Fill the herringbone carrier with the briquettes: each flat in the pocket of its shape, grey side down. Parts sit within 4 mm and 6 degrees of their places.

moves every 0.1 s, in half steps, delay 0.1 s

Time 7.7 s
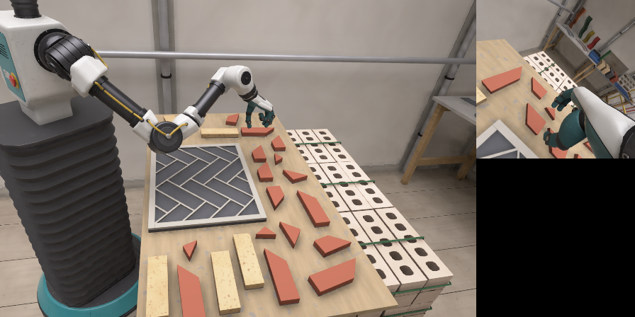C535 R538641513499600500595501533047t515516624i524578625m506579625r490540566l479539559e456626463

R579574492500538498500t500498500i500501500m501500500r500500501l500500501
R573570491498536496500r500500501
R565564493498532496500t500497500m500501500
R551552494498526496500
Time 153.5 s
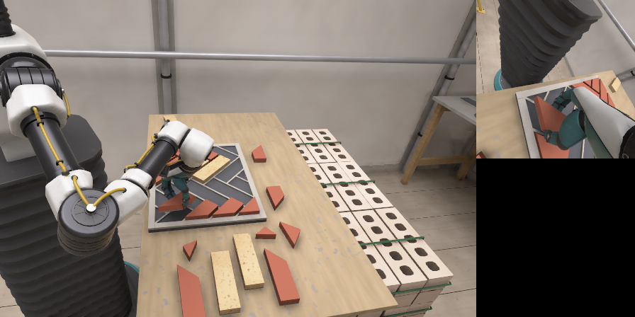C535 R471658425516598489422519560043t515517624i523575625m506576625r490543556l478542551e444606351

R492500495500492500500
hold
hold
hold
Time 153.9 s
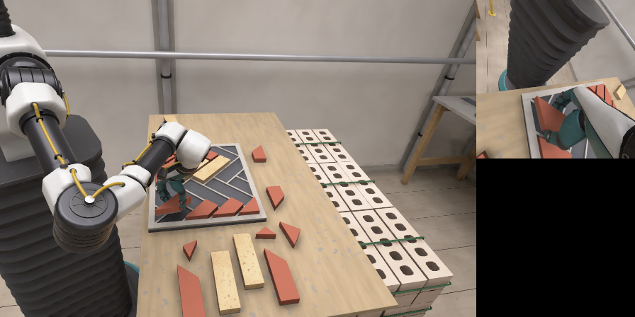C535 R470659423516598490419519556043t515517624i523575625m506576625r490543556l478542551e445600349

hold
hold
R502498504
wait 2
R500500504
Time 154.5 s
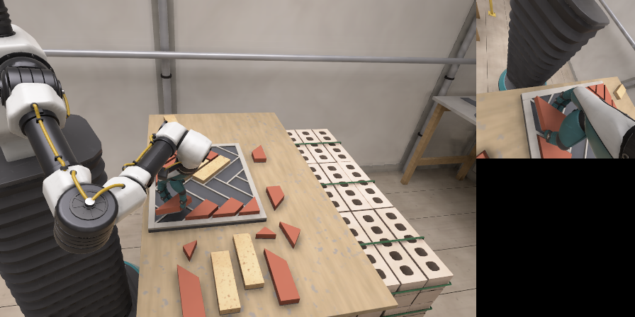C535 R470659423516598490419519556043t515517624i523575625m506576625r490543556l478542551e445602349

R500506504498500498500
R500514504
R500522506498498498500
R500524504498498498500
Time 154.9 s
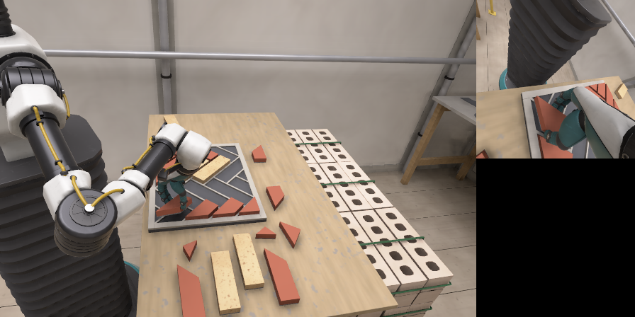C535 R470661423517598489419520556043t515517624i523575625m506576625r490543556l478542551e441610352

R498522504
R498518504
R498512504
R500506502
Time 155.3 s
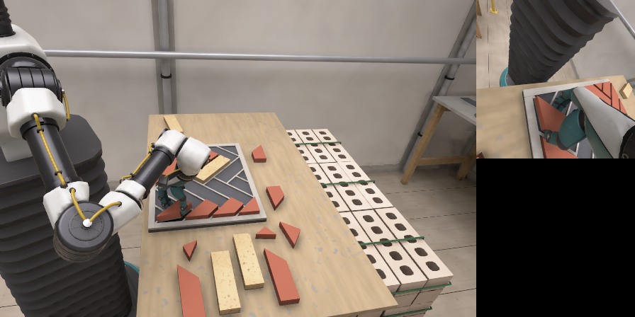C535 R470666424518598489419521555043t515517624i523575625m506576625r490543556l478542551e438618355

hold
hold
hold
Rt501518497i500491499m500491498
R498494504t499500500i500499500m500499500
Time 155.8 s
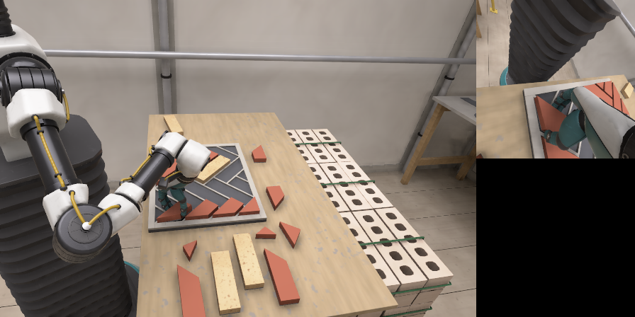C535 R470667424518598489419521555044t515517624i523576626m506576625r490543556l478542551e438618355

R498482504t500498500i500502500m500502500
R502468502t500496500i499504500m500504500
R520458500500508500500t501491500i500510500m500510500r500499502l500499501
R540456495502516502500r500500504l501497503
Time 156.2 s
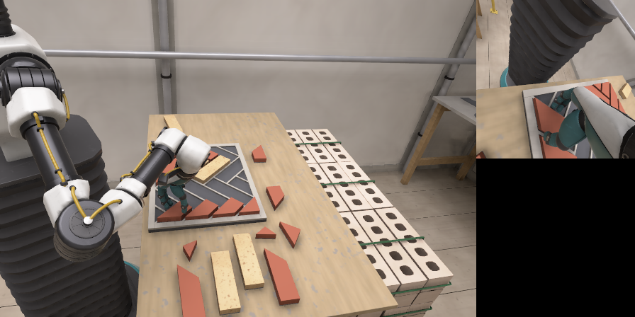C535 R471662423518598489420521556054t515512625i523581626m507581625r490543556l478542551e442610352

R565464491504524504500t500495500m500505500r500499504l500499504
R583476488506532506500i500501500r500497504l500499503
R593488487508536507500t500501500r500497504l500501504
R597494485506538506500r500499505l501499504
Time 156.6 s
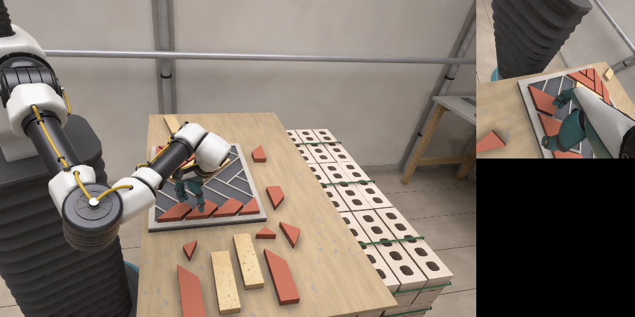C535 R488656420511599489433515573064t515507625i523586626m507586625r490540562l478540556e447604353

R597498485506538504500l501499504
R597498485506538504500r500500502
R596498483506538502500r500500501
R596498483508538503500
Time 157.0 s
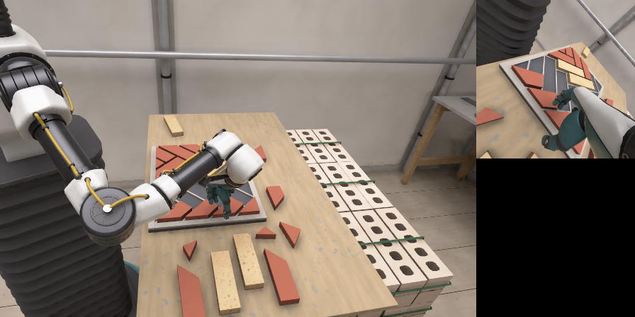C535 R508656417504600492456509589064t515507625i523586626m507586625r490540566l479539559e451612362

R596500481508536501500
R596506481506536500500
R590514483506536500500
R581520486506534500500
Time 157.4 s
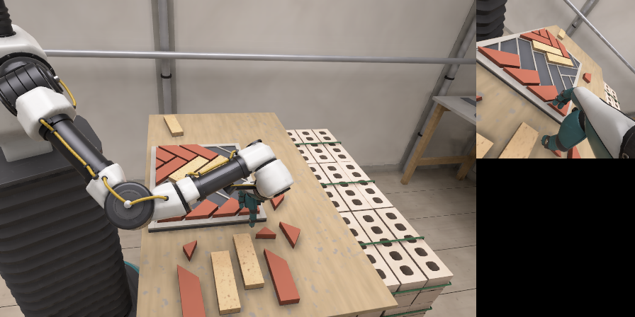C535 R528658413500600498481502598064t515507625i523586626m507586625r490540566l479539559e459615375

R561518489504526498500
R543516491502518498500
R520508496
hold
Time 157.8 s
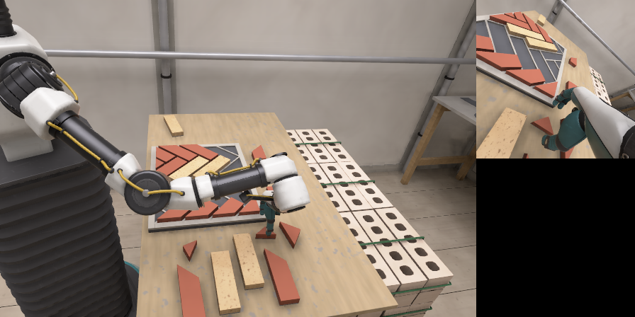C535 R539662412499600501495499600064t515507625i523586626m507586625r490540566l479539559e464614385

hold
hold
hold
hold
R494494500
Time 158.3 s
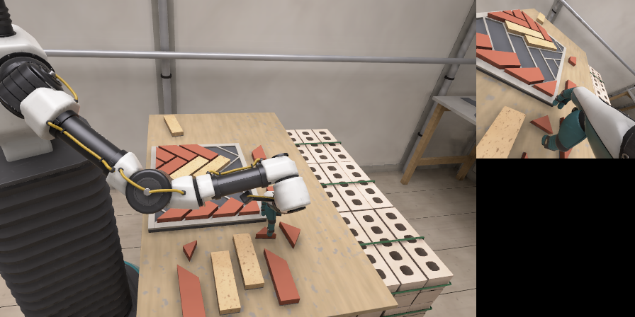C535 R539662411500600500495500600064t515507625i523586626m507586625r490540566l479539559e464614384

R492494497
hold
hold
hold
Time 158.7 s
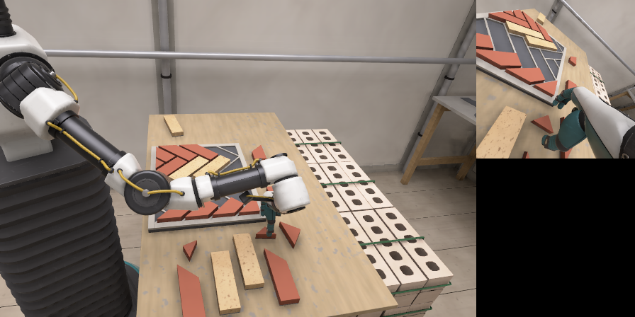C535 R538662411500600500495500600064t515507625i523586626m507586625r490540566l479539559e463614383

R496502502t500504500i500497500m500495500
R496508502
R496512502t500504500i500497500m500495500
R496514502t500504500i500496500m500495500
R496516502t500504500i500496500m500495500
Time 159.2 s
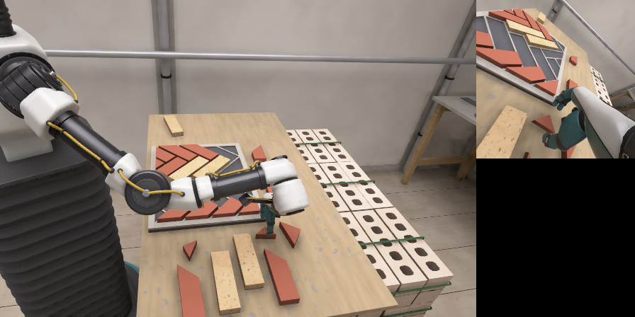C535 R538665411500600500495500600055t515511625i523583626m507581626r490540566l479539559e463615384

R496516500t500504500i500496500m500495500
R496514502t500504500i500495500m500495500
R496512502t500504500i500495500m500495500
R496508502t500504500i500494500m500495500
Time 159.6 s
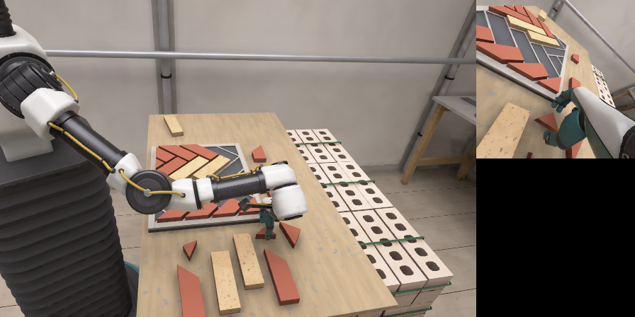C535 R538669411500600500495500600044t515516625i523577626m507574626r490540566l479539559e463615386

R498506500t500504500i500494500m500494500
R496504500t500505500i500494500m500494500
R496500500t500505500i500493500m500494500
Rt499505500i500493500m500494500
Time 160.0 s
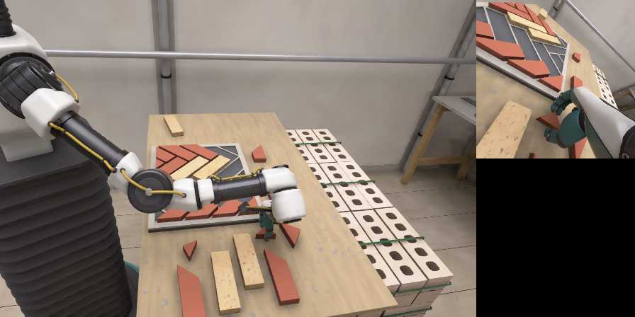C535 R538671411500600500495500600032t516521625i523569626m506567626r490540566l479539559e464616387

Rt499505500i500493500m500494500
R496496502t500505500i500493500m500494500
Rt500501500m500497500
Rt501509498i500495498m500496498r500500499l500500499
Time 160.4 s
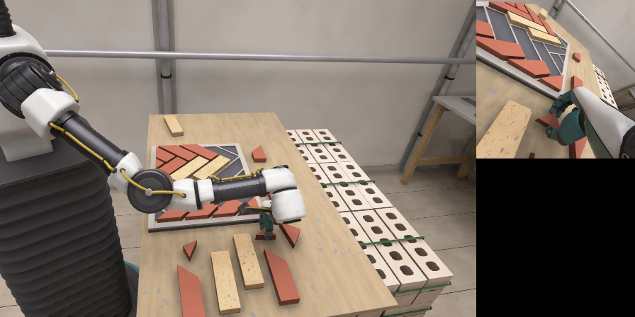C535 R538671411500600500495500600022t515525625i524562626m507561626r490540566l479539559e464616387

Rt502518495i499493497m499493496r500500497l500500497
Rt502524492i498490496m499491495l501500497
Rr500500497
R496492502t502522493i498488496m500490496r500500497l501501498
